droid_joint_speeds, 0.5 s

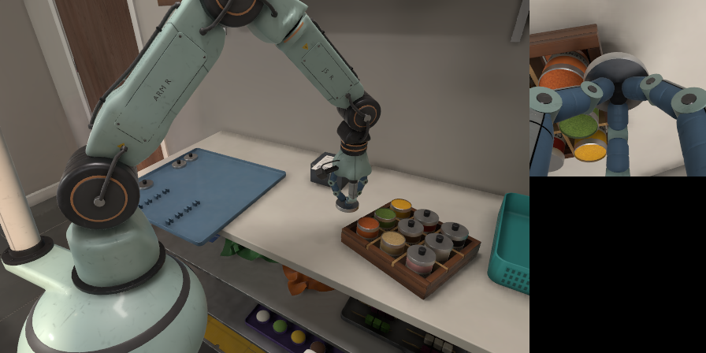R joints 42 34 100 16 40 -77, 404 -332 125, 12 5 -99, 91 39 13, 10, tips 0 -12 146, 11 6 146, -12 7 146. Torso joints 307. Base. Camera -316 -475 605, 77 41 -49, 44 -90 -6

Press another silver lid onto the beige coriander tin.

[0.37, 0.25, -0.40, -0.01, 0.23, -0.31, 1.00, 0.000, 0.000, 0.000, 0.000, 0.000, 0.000, 0.000, 0.000, 0.000, 0.000, 0.000, 0.000, 0.000]
